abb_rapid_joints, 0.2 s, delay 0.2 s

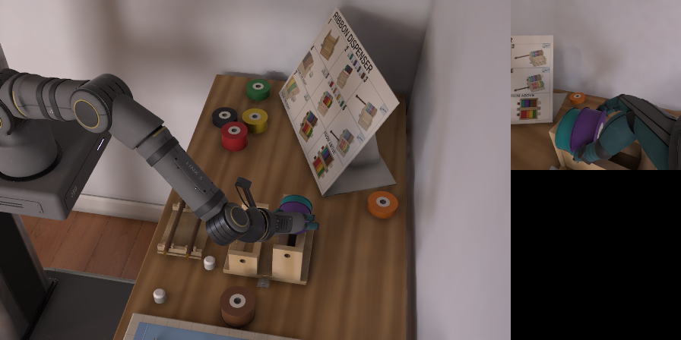R joints 13 66 -9 63 -97 -54 124, 655 -19 90, 0 71 -70, 100 1 0, 62, tips 12 4 105, 17 78 106, 3 79 105. Torso joints 574. Base. Camera 724 -825 1024, -13 70 -70, 98 18 0
MoveAbsJ [13.1,65.7,-9.2,62.9,-97.0,-53.6,124.4], vmax, fine, tool0;
g_MoveTo 62.0;
Set_thumb [12.3,3.6,105.3];
Set_index [17.4,77.8,105.7];
Set_middle [3.4,78.6,105.4];
Set_torso [573.7];
Set_base [0.0,0.0,0.0];

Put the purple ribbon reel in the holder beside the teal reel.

MoveAbsJ [13.2,66.8,-9.0,62.6,-96.4,-53.2,123.5], vmax, fine, tool0;
g_MoveTo 47.0;
Set_thumb [14.3,46.6,95.3];
Set_index [16.8,46.0,101.7];
Set_middle [3.7,63.1,103.5];
Set_base [0.0,-0.1,0.0];
